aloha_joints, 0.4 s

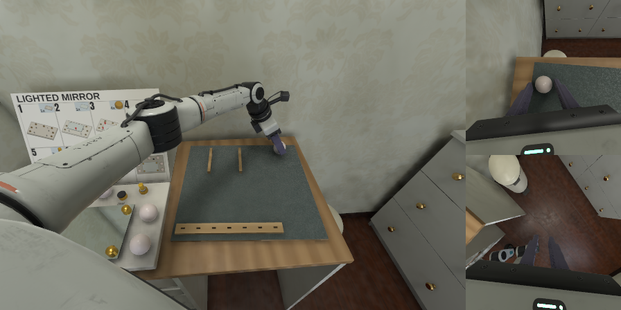R joints 76 84 -78 120 -93 89 57, 355 -384 923, 0 0 -100, -35 -94 0, 27. L joints 77 13 -82 32 96 -58 143, 717 121 862, 31 -37 -87, -76 -64 0, 58. Torso joints 374. Base. Head 26 44. Camera 144 36 1347, 65 31 -70, 44 -90 0
[1.347, 0.235, -1.431, 0.566, 1.680, -1.010, 2.495, 0.45, 1.318, 1.459, -1.360, 2.102, -1.615, 1.552, 0.999, 0.21, 0.374, 0.000, 0.000, 0.000, 0.451, 0.769]

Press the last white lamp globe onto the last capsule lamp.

[1.349, 0.231, -1.429, 0.557, 1.681, -1.013, 2.490, 0.27, 1.318, 1.458, -1.360, 2.101, -1.615, 1.552, 0.999, 0.21, 0.374, 0.000, 0.000, 0.000, 0.449, 0.769]
